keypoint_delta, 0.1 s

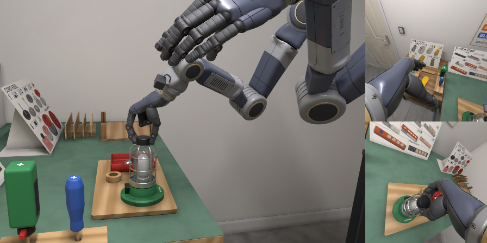R -97 239 766, 1 100 0, -94 1 35, 31, tips 13 22 124, 24 68 125, 6 68 124, -9 41 57, -21 41 52. L 13 -1 459, -52 78 35, 63 7 77, 96, tips 15 12 123, 21 -106 124, 4 -106 125, -13 -107 122, -28 -104 102. Base. Camera 423, 1 23 97, 100 -5 0

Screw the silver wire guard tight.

R500502499480501494521501506t504520494i498489497m500490497r499501499l500500500 L499500500501500500501501500 B500500500
